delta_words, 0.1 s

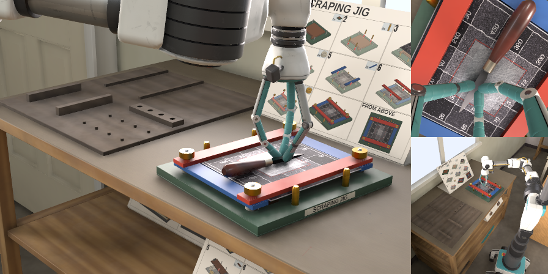R 137 457 1104, -2 100 -2, -61 0 80, 3, tips 0 -14 198, 3 2 199, -6 2 199. Base. Camera 508, 0 36 93, 100 0 0

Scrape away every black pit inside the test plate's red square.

R left 22 down 3 away 24 ccw 15 close 3t500506499i491494496m508496497 B500500499
